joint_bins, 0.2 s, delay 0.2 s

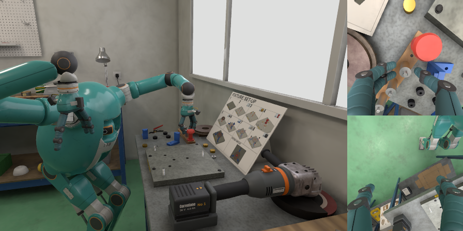R joints -57 88 120 128 -55 108 127, 257 -399 207, 0 0 -100, 0 100 0, 126, tips 0 -75 146, 12 74 147, -12 74 147. L joints 125 70 -86 105 -77 84 -60, 513 174 56, -1 0 -100, -53 -85 1, 37, tips 0 28 146, 12 -26 147, -12 -26 147. Torso joints 339. Base. Camera 747 -957 455, -26 93 -26, 96 26 -1

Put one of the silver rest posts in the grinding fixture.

128 128 128 128 128 128 128 255 128 128 128 128 128 128 128 128 128 128 128 128 128 128 128 128 64 128 124 128 128 132 128 128 131 128 128 128 128 128
